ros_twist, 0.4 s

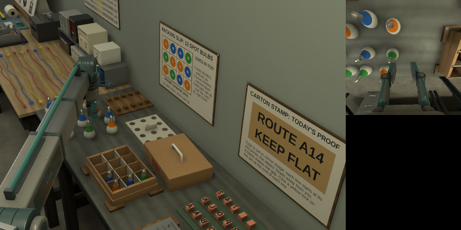R 827 199 951, 0 -1 -100, -64 -77 1, 36. Base. Camera -489 -583 1868, 81 26 -52, 32 -95 2

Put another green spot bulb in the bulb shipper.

twist: {linear: {x: 0.033, y: 0.048, z: 0.000}, angular: {x: 0.00, y: 0.00, z: 0.00}}
gripper: {position: 0.036}
cmd_vel: {linear: {x: 0.000, y: 0.000}, angular: {z: 0.000}}
